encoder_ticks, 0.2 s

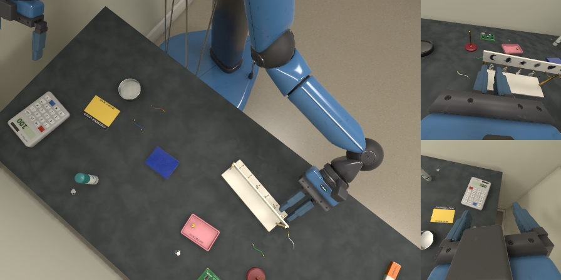R joints -17 -3 123 0 -73 -17, 530 -76 174, 69 21 -69, 48 -85 21, 94. L joints 93 13 75 65 -90 87, 260 651 79, 90 2 -43, 2 -100 0, 18. Torso joints 757. Base. Camera 392 502 832, -12 -15 -98, -78 63 0
1853,2008,3442,2049,1218,1850,94,3105,2193,2898,2785,1019,3037,18,757,0,0,2048

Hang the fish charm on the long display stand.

1853,2008,3442,2049,1218,1850,94,3109,2192,2903,2785,1014,3039,18,757,0,0,2048
